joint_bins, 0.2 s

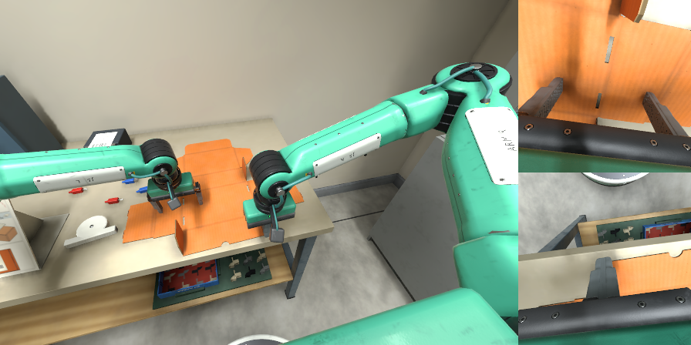R joints 104 34 -111 130 -90 73 -89, 406 -107 49, 1 0 -100, -4 100 0, 0. L joints 95 33 -107 106 -98 74 -104, 577 124 17, 13 2 -99, -4 100 1, 109. Torso joints 482. Base. Camera 136 -19 528, 71 -17 -69, -23 -97 0

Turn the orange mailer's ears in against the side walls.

127 128 128 127 128 128 127 0 128 127 128 127 128 128 128 254 128 128 128 128
